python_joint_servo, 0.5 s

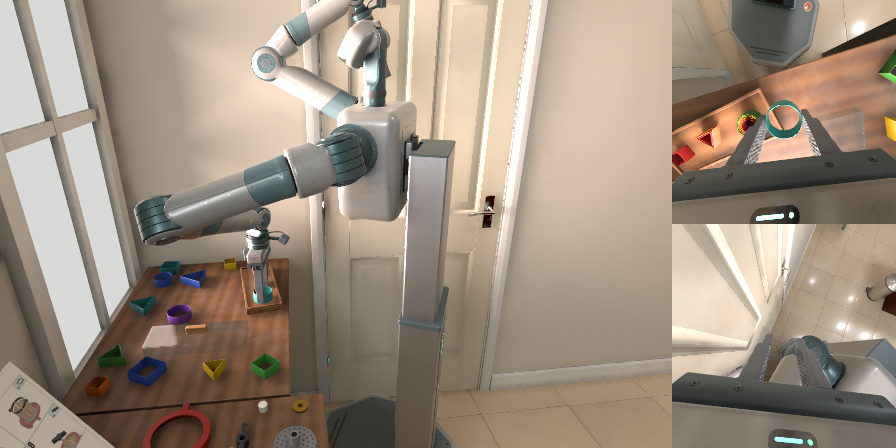R joints 114 -14 12 126 15 97 -16, 109 -314 736, -32 -26 -91, -63 77 0, 41. L joints 75 33 -115 130 -123 75 -58, 379 132 93, 0 0 -100, -30 95 0, 60. Torso joints 917. Base. Camera -245 1166 807, 31 -87 -38, -94 -33 -2
right.servo_j([1.993, -0.239, 0.216, 2.195, 0.254, 1.698, -0.276])
right.gripper.move(0.041)
left.servo_j([1.301, 0.577, -2.003, 2.274, -2.142, 1.305, -1.008])
left.gripper.move(0.060)
torso.move(0.917)
base.move(0.000, 0.000, 0.000)

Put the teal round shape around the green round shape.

right.servo_j([1.995, -0.240, 0.215, 2.196, 0.252, 1.696, -0.277])
left.servo_j([1.287, 0.416, -1.946, 2.084, -2.063, 1.293, -1.046])
left.gripper.move(0.058)
base.move(0.000, 0.000, -0.001)
